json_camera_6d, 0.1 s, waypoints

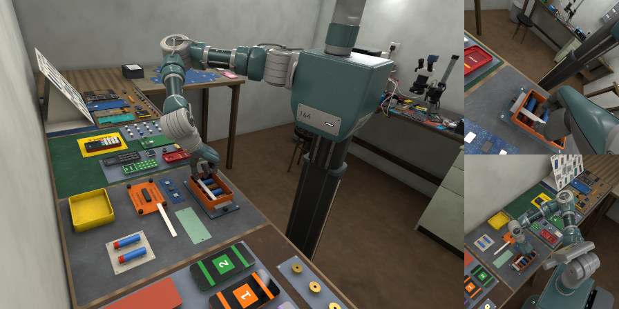R -98 67 876, -17 87 47, 82 -14 56, 6, tips 15 32 124, 16 62 125, 6 44 74, -10 40 66, -21 39 60. Base. Camera 591, 8 -85 -52
{"arm": {"position": [-0.098, 0.067, 0.876], "rotation": [-0.549, -0.480, 0.684, 0.818, -0.142, 0.557], "gripper": 0.006, "thumb": [0.015, 0.032, 0.124], "index": [0.016, 0.062, 0.125], "middle": [0.006, 0.044, 0.074], "ring": [-0.010, 0.040, 0.066], "little": [-0.021, 0.039, 0.060]}, "base": [0.000, 0.000, 0.000]}

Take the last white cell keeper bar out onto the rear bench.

{"arm": {"position": [-0.097, 0.085, 0.892], "rotation": [-0.559, -0.489, 0.670, 0.817, -0.188, 0.545], "gripper": 0.003, "thumb": [0.015, 0.036, 0.124], "index": [0.015, 0.060, 0.125], "middle": [0.006, 0.044, 0.074], "ring": [-0.010, 0.040, 0.066], "little": [-0.021, 0.039, 0.060]}, "base": [0.000, 0.000, 0.000]}
